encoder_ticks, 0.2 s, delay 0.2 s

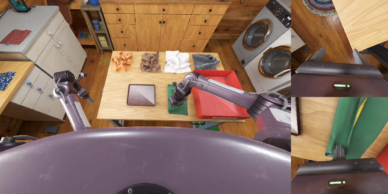R joints 47 46 -77 92 -71 -29 108, 413 -210 31, 0 0 -100, 34 -94 0, 0. L joints 6 -2 32 101 -18 -106 -46, 429 394 114, -1 0 -100, -54 -84 1, 92. Torso joints 845. Base. Head 0 63. Camera 118 0 736, 45 0 -89, 0 -100 0
2586,2569,1175,3098,1241,1718,3279,0,2121,2025,2413,3194,1838,841,1520,92,845,0,0,2048,2048,2765

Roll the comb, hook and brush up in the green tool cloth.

2580,2600,1152,3129,1268,1720,3279,0,2121,2026,2412,3192,1838,842,1521,92,845,0,0,2048,2048,2765
